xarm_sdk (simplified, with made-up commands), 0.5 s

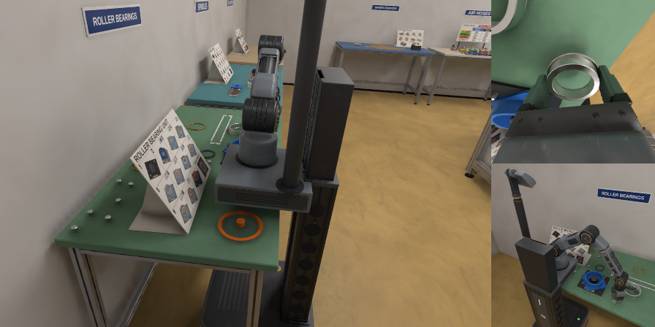R 41 -489 59, 0 0 -100, -86 -50 0, 77. Base. Camera 7 1005 677, 8 -87 -49, -99 -12 5
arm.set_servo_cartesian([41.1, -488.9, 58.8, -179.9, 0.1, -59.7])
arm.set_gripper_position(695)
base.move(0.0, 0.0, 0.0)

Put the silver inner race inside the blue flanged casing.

arm.set_servo_cartesian([85.6, -382.8, 100.2, -179.9, 0.2, -59.7])
arm.set_gripper_position(579)
base.move(0.1, 0.0, 0.0)
